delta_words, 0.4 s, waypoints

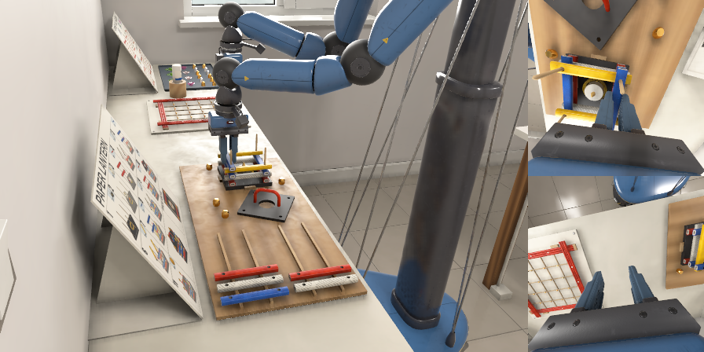R -88 443 1393, 0 100 0, 26 0 -97, 45. L -77 530 1105, 0 100 0, -96 0 -26, 15. Base. Camera 611, 1 47 88, 100 -3 0

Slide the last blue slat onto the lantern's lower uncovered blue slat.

R right 0 L up 2 tipaway 0 open 15 B500500500
